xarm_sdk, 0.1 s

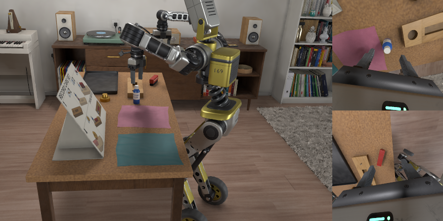R 405 -205 214, 0 0 -100, -77 -63 0, 74. L 345 182 139, 0 0 -100, 6 -100 0, 71. Base. Camera -498 1539 691, 40 -82 -42, -89 -46 5
right.set_servo_cartesian([405.1, -205.0, 213.9, 179.9, 0.0, -50.6])
right.set_gripper_position(572)
left.set_servo_cartesian([344.7, 181.8, 138.8, 179.8, 0.1, 3.4])
left.set_gripper_position(549)
base.move(0.0, 0.0, 0.0)

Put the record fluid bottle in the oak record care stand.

right.set_servo_cartesian([407.4, -228.3, 205.5, 180.0, 0.0, -60.1])
right.set_gripper_position(533)
left.set_servo_cartesian([344.9, 181.9, 139.1, 179.8, 0.1, 3.4])
base.move(-0.2, 0.0, 0.0)
